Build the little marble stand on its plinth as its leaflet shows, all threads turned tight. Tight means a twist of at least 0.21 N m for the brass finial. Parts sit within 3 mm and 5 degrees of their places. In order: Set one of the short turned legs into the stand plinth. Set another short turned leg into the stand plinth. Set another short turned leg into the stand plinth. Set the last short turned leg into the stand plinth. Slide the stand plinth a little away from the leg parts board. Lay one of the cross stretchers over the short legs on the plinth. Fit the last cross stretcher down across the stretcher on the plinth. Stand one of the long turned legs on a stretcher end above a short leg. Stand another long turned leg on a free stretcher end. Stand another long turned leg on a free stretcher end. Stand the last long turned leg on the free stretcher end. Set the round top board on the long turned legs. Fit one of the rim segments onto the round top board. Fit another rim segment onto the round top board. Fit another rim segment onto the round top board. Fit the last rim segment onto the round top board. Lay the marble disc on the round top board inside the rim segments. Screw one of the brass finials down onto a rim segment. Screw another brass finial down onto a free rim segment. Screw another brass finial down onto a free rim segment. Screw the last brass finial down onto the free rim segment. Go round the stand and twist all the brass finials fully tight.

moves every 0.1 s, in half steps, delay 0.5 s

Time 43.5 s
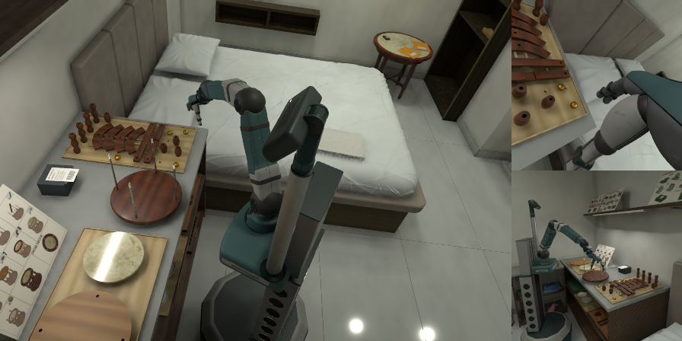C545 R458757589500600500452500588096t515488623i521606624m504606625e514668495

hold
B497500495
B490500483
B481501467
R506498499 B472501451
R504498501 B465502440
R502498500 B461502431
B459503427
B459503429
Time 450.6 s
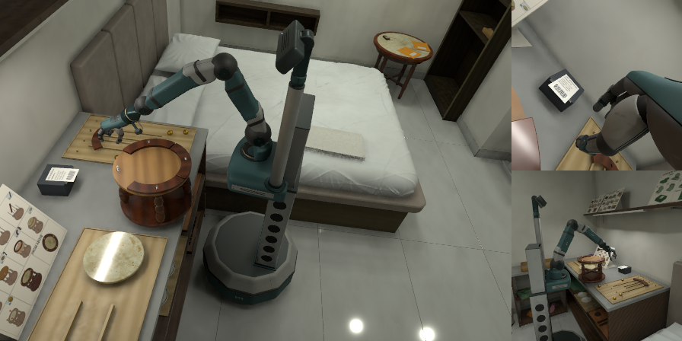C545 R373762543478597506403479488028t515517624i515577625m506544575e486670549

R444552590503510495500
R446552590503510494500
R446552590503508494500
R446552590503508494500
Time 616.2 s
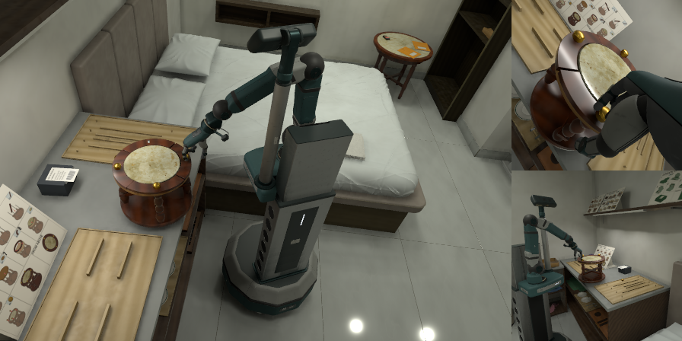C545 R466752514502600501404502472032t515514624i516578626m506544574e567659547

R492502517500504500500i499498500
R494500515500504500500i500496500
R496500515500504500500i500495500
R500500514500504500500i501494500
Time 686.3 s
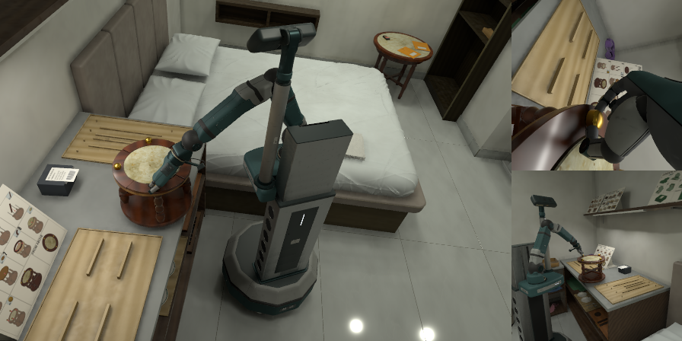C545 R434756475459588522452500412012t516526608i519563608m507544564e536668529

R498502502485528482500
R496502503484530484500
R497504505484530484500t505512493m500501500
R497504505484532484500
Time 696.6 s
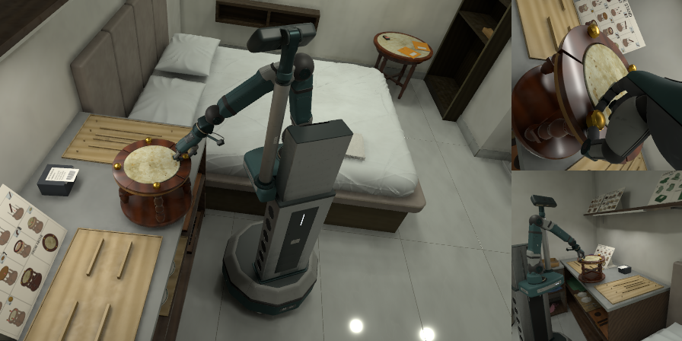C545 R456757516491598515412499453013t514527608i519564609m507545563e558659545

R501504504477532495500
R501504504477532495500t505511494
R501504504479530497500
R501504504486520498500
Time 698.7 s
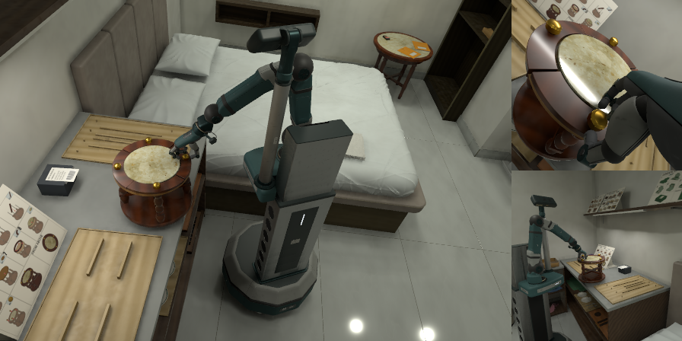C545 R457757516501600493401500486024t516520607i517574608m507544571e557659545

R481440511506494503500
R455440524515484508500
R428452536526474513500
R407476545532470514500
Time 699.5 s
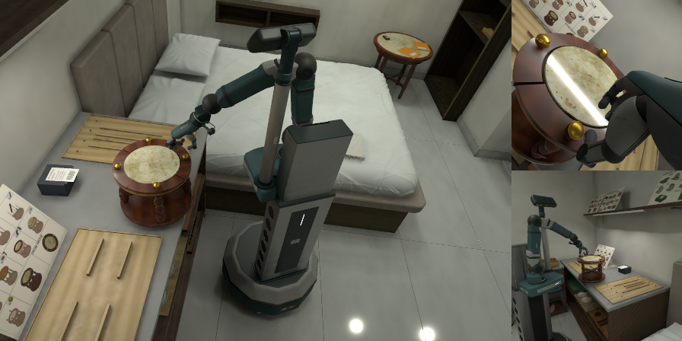C545 R450744520497600501402497478024t516520607i517574608m507544574e557659546

R431520540528476512500
R451514529521482509500
R470508518513490506500
R487504508506496503500
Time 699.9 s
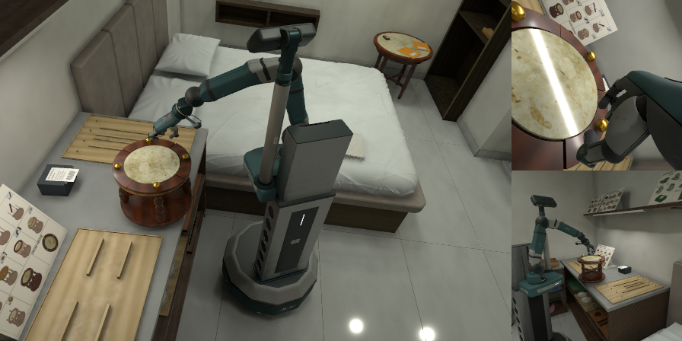C545 R427744531483595526412497452024t516520607i517574608m507544574e542663545

hold
hold
hold
R500502500502498502500t500501500i500499500
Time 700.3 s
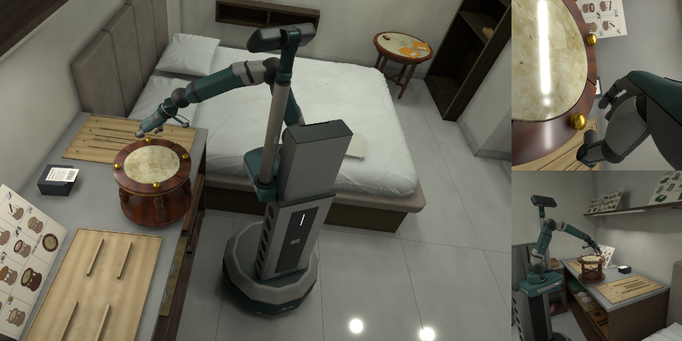C545 R416747538473589537419500441024t516520607i517574608m507544574e533667545

R500506500505496503500
R502514500507490507500
R502522498512486511500
R502528498514486512500
R502530498514486510500
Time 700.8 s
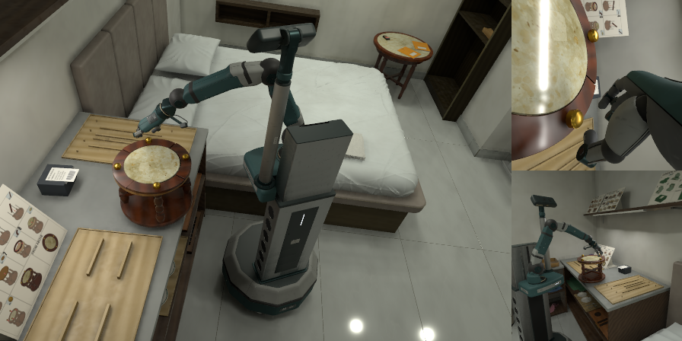C545 R415748538472588538420500440024t516520607i517574608m507544574e532667545

R502528498509492507500
R500524500
R500516500
hold
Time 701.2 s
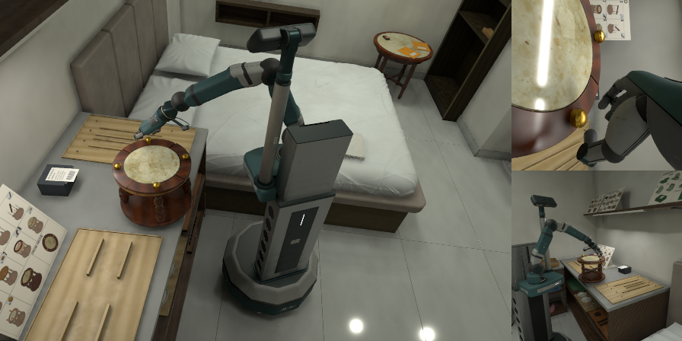C545 R414751538464584541424500435023t516520607i517573608m507544574e532667545

hold
Rt501503500i501495500
hold
Rt501504500i501495500
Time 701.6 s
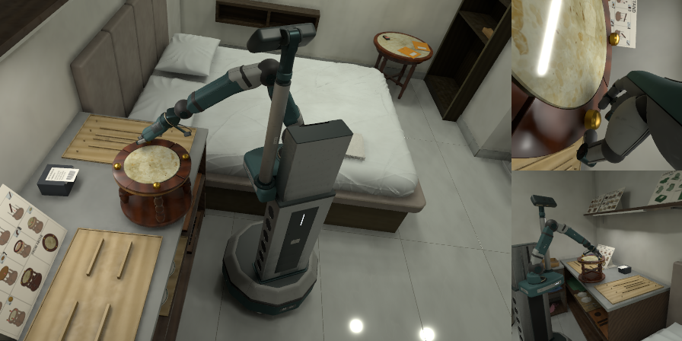C545 R414756538459580543428500431023t516520607i517573608m507544574e531668544

Rt500503500i500495500
Rt500503500i500495500
Rt499498500i500495500
Ri501495500
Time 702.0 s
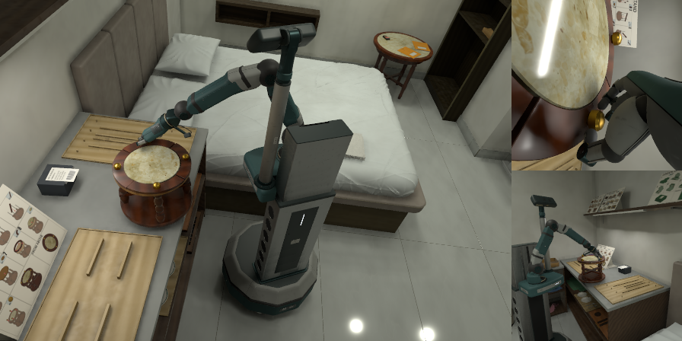C545 R414757538459580543428500431019t517523607i517569608m507544574e531668544

Rt500501499i500498499
Rt501508498i501494497m500500498
Rt502513496i502491495m500500497
Rt501513495i502489494m500500497
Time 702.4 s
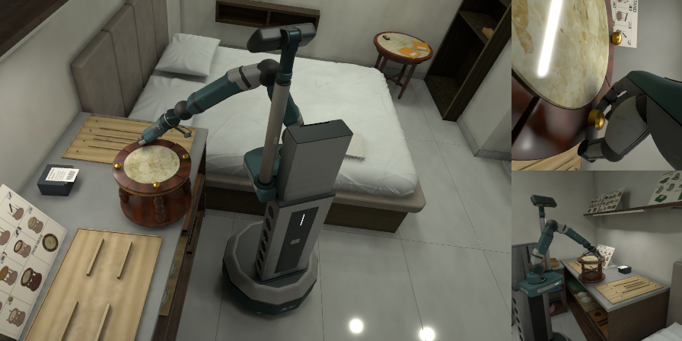C545 R414756538459580543428500431015t517524607i518564608m507544574e531668544

Rt501513495i502487494m500500497
Rt501513495m500500497
Rm500500497
Rm500500497
hold
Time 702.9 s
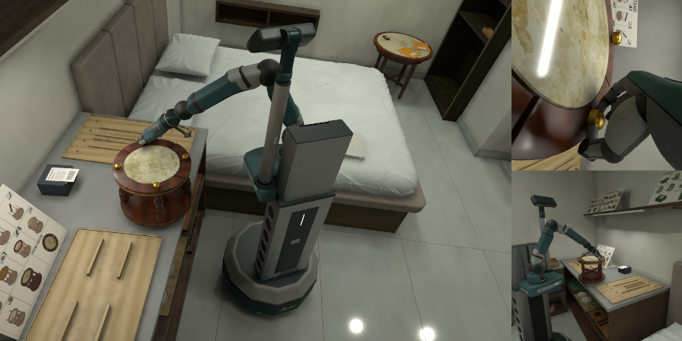C545 R414756538459580543428500431013t517526607i518563607m507544571e531668545

R498500498493506495500i503486493m500500497
R498500500486514490500
R498500500482518486500m500500497
R498502500482520486500
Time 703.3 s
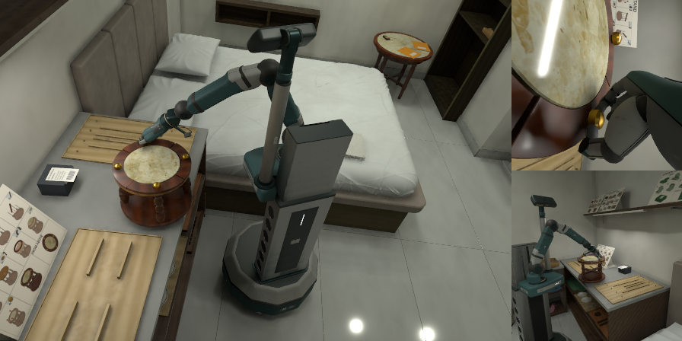C545 R414756538459580543428500431012t517527607i518564608m507544568e531668545

R500502500482520486500
R500502500482522486500i501487493m500501499
R498502500480524487500
R498502502480526489500
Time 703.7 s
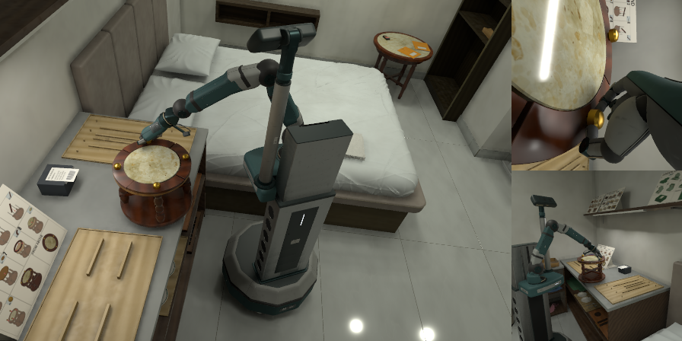C545 R414756538467586540422500437012t516527608i519563608m507544565e530668545

R498502502481526491500
R499502504481528491500
R499502504479530491500
R501502504479530493500
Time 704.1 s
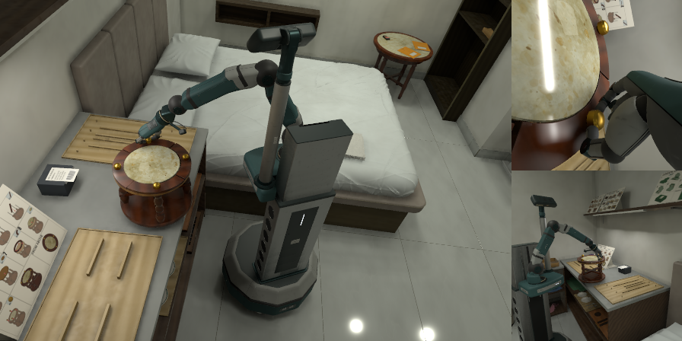C545 R415757538483594530413500451013t515526608i518563608m507545563e528669545

R501502504479530493500
R501502504477532493500
R501502504477534495500t506513493i502487494
R501502504477532497500
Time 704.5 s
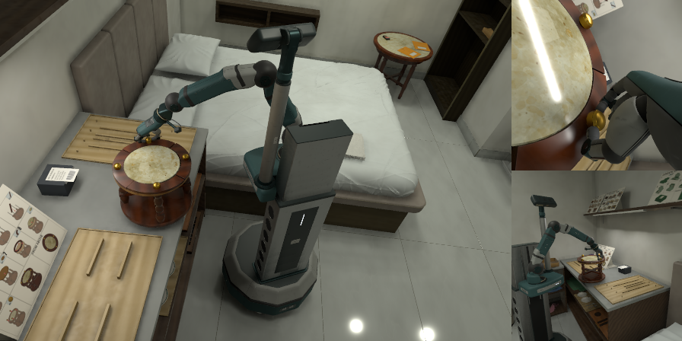C545 R415757537493598520406500467013t514526608i518564608m507545563e526670545

R501502504478532499500
R501502506478532499500
R501502506478532501500
R503502506478530501500
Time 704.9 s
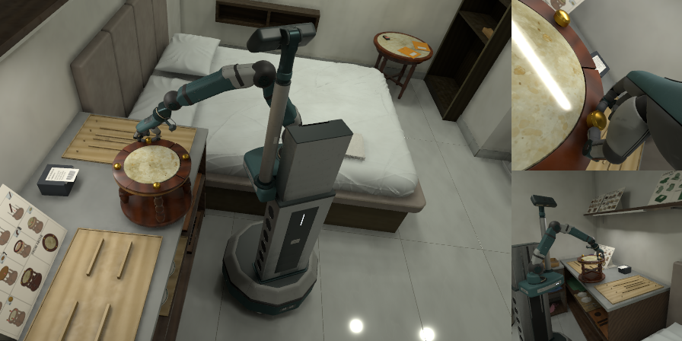C545 R415757537499600505401500488013t512527608i518564608m507545563e526671546

R503502506486520500500
hold
hold
R502498502500500500500
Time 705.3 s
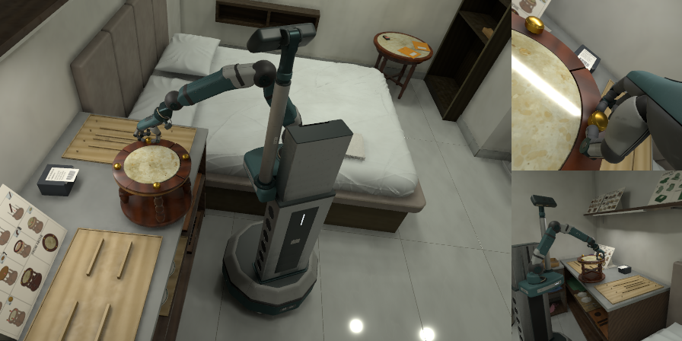C545 R415757536498599489401499510012t516527607i518564608m507545563e526670546

hold
hold
hold
R500500502500500500500
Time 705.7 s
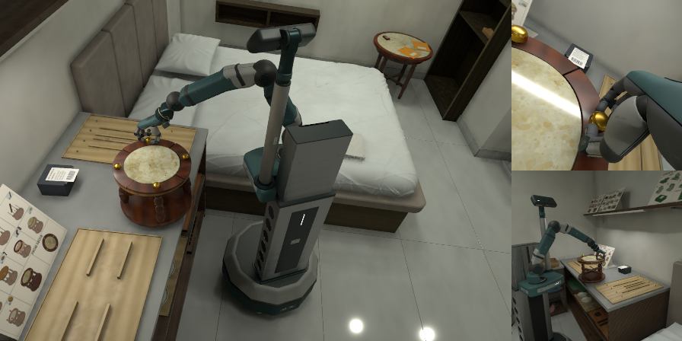C545 R415757536496598483402500519011t518528607i518564608m507545563e527670546

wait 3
Rt499511495
R503500504502498498500t499505498i501494498
R503500506504496497500t500499500i500500501
R503500508506492497500t500497500i500502500
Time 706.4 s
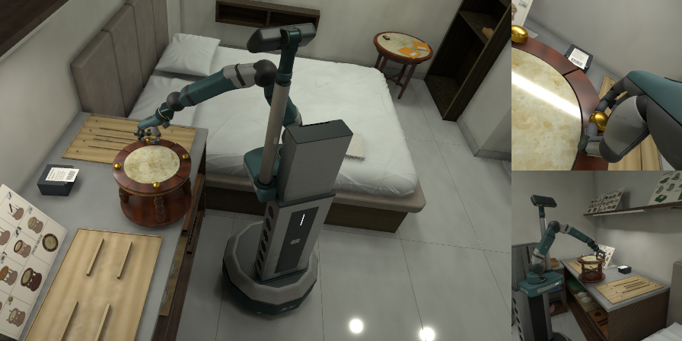C545 R415757536496598483402499519011t519528607i518563608m507545563e527670546

R501500506508490497500t499495500i499504500
R500500500512486498500t498493500i499509499m500499503
R500500498512482498500t497492500i499509499m500499506
R500500498510488499500t498497499i499505499
R500500498t499500499i500501500m500500506
Rm500500506
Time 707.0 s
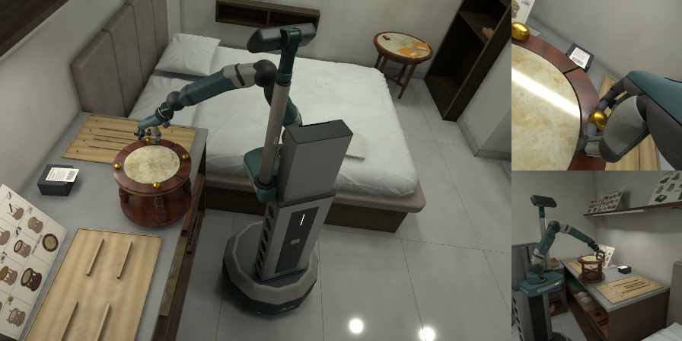C545 R416757537498599486401500515014t520526607i518565608m507545563e526670547

R502498500500500500500
Rt499500500i500501500
R500490502
R500478500
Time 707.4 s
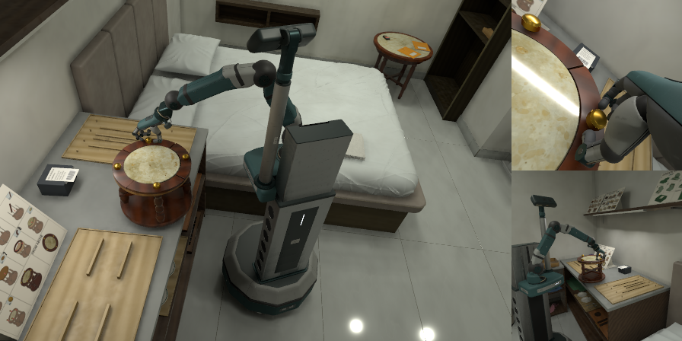C545 R415757537500600493400500506025t517519607i516574607m507544568e526670546

R495458491502494502500
R489444477506486503500
R478452457515472506500
R467468438523458507500
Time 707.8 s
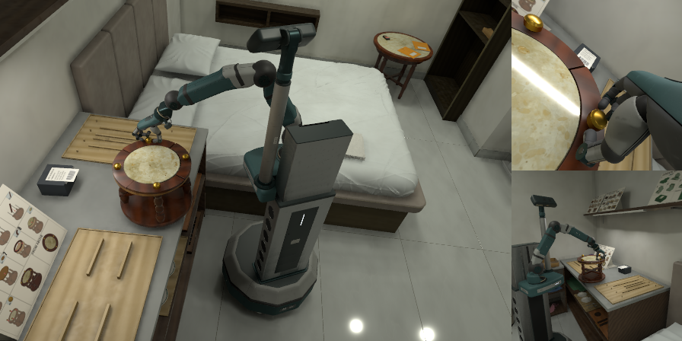C545 R416757537500600493400500505024t517520606i517573608m507544574e526670546

R461478424525452509500
R461482421526452511500
R463484420526452513500
R463490420528452514500
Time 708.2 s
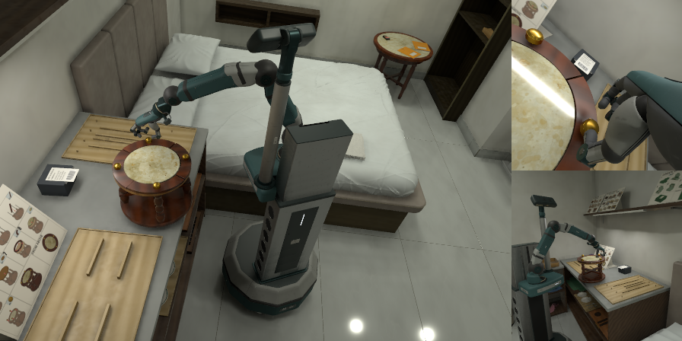C545 R414748534499600496400499499024t516520606i517574608m507544574e527670545

R463500418528452514500
R465510420526456515500
R468518430524462513500
R474522443520468511500
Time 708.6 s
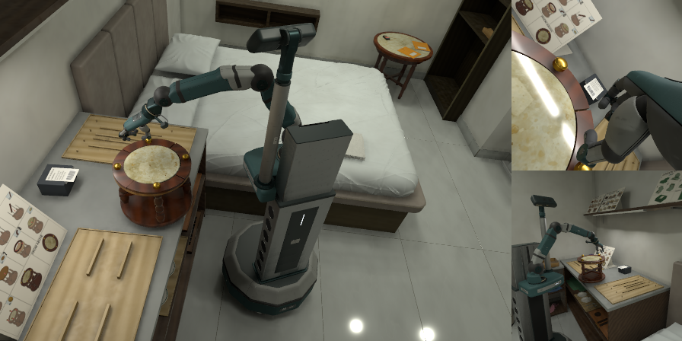C545 R406744520490599513406496465024t516520606i517574608m507544574e521674540

R482520460513478508500
R490514473509486507500
R496506486
hold
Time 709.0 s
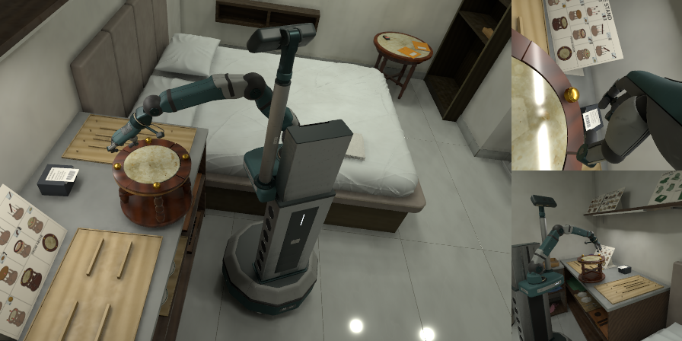C545 R397744504474593527424497436024t516520606i517574608m507544574e514680533

hold
hold
R502502500502498502500t500501500i500498500
R502508500503494506500t500503500i500496499m500500498
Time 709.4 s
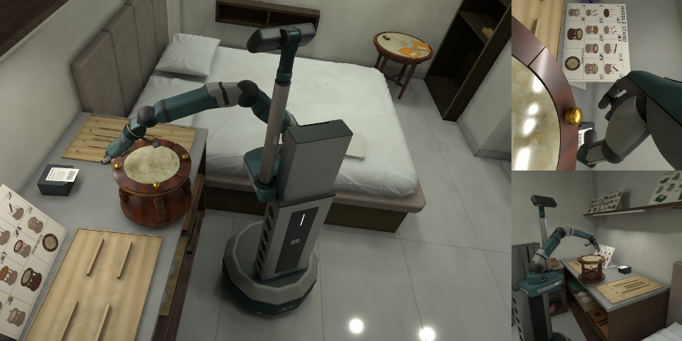C545 R393747497465588531434500425024t516520606i517574608m507544574e512684530

R502514500505490509500t500501500i500499500m499500500
R502520500510488513500i500501500
R502526500510486515500
R502530500510486513500m500500501
R502530500507492507500
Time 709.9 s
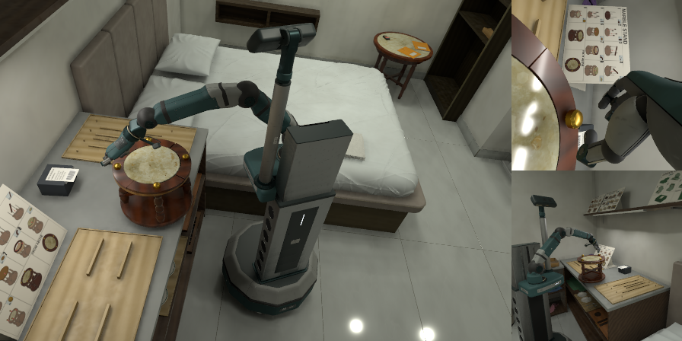C545 R393748497464588531435500424023t516520606i517573608m507544574e512683530

R500524500
R500514500t501499500
hold
Rt500499500
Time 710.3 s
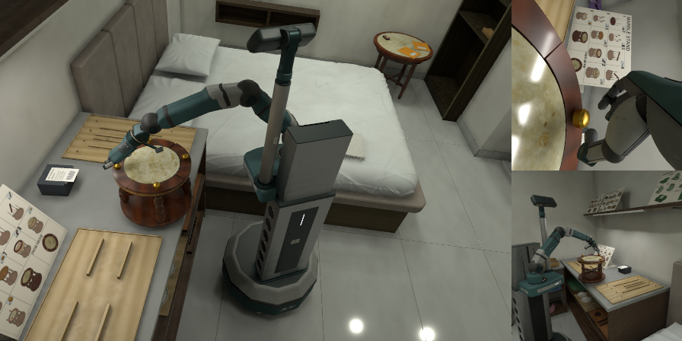C545 R393752497453582533442499419022t516521606i517573607m506544574e513682530

Rt500505500i500495500
hold
Ri501495500
Ri501495500
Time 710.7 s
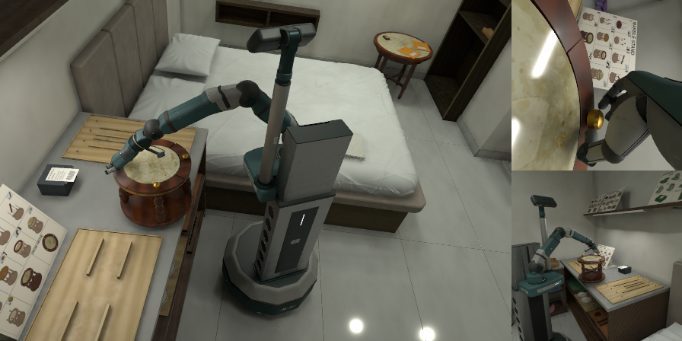C545 R393756497451580533444500417023t516521606i517573607m506544574e512683530

Rt500497500i501495500
Ri500495500
Ri500495500
R500500500t500503499i500498499
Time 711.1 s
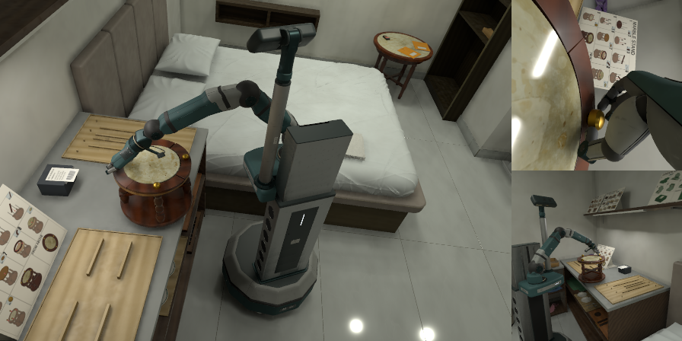C545 R393756497451580533444500417016t517525606i517568607m506544574e512683530

Rt501509498i501494497m500500497
Rt501513496i502490494
Rt501512496i502489494m500500497
Rt501513496i502488495m500500497
Rm500500497
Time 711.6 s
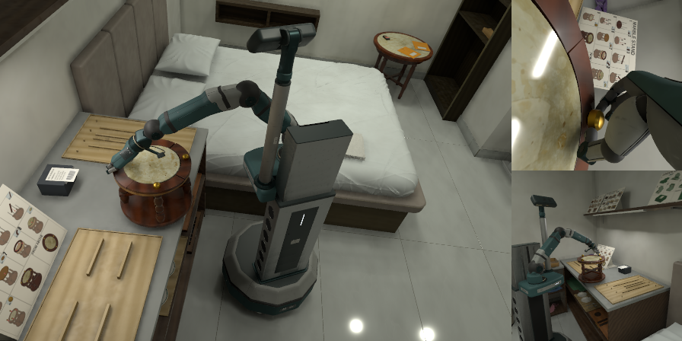C545 R393756497451580533444500417017t517522606i518564608m506544574e512683530

Rm500500497
Ri502487494m500500497
hold
R498500498495506495500m500500497
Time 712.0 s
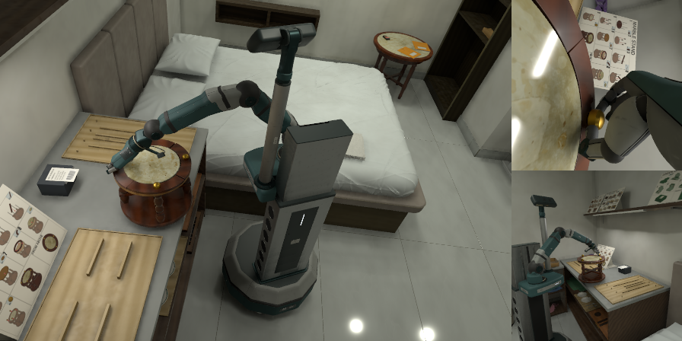C545 R393756497451580533444500417012t517526606i518564607m506544571e512683530

R498500500490514487500
R498500500485518482500m500500497
R498502500485520482500
R498502500486520484500
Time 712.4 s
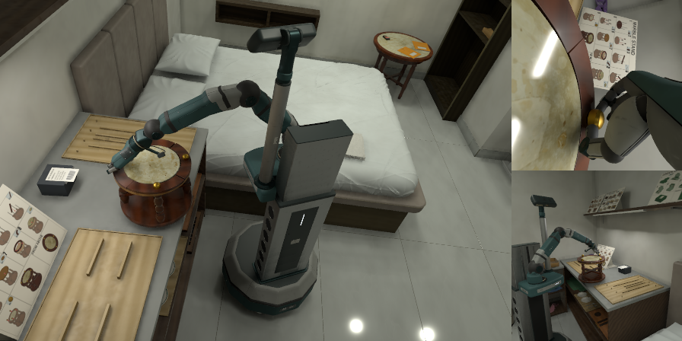C545 R393756497451581533444500417012t517527607i518564608m506544567e512683530

R498502500484522484500t502512494m500501499
R498502500484524484500
R498502502484524484500
R498502502482526486500
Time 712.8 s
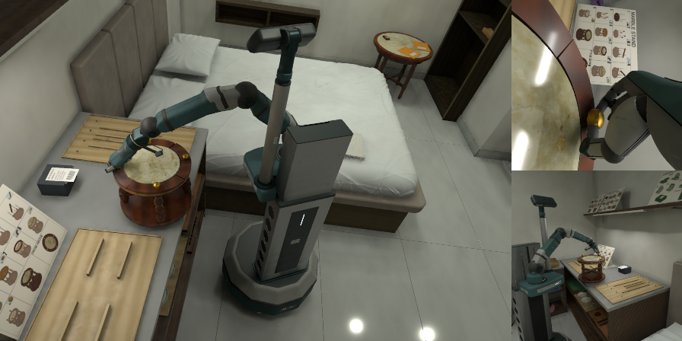C545 R394757497466589530434500425012t516527607i518564608m506544564e510685530

R498502502482528486500
R498502502480528487500
R499502504480530489500
R499502504480530489500
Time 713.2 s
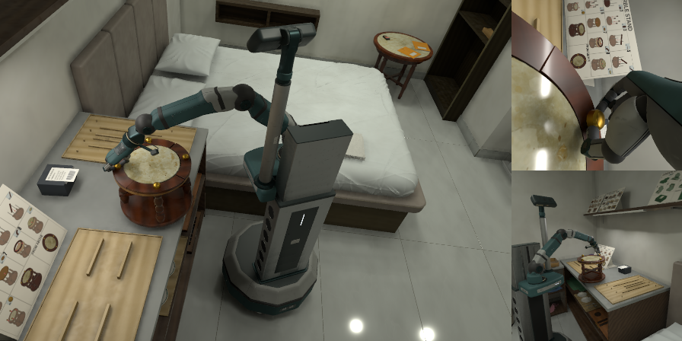C545 R394757497479594525424500435012t515527608i518564608m506545563e508688530

R498502502481530491500t506512493
R500500502479532491500
R500500502479532493500
R500500502479532493500
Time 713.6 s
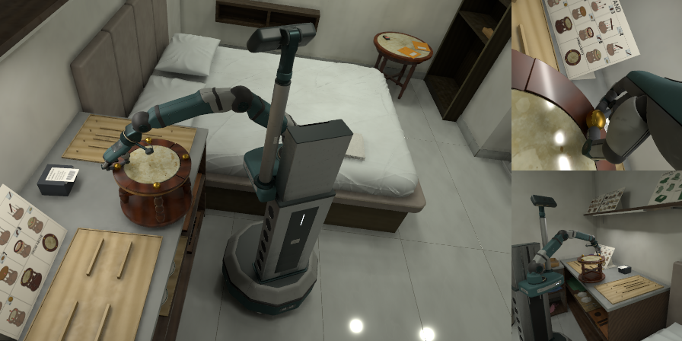C545 R394757496491599515412500452012t513527608i518564608m506545563e506689530

R500500500477532495500
R502500500477532497500t509512494i502488495
R502500502479528497500
R500500502488518498500
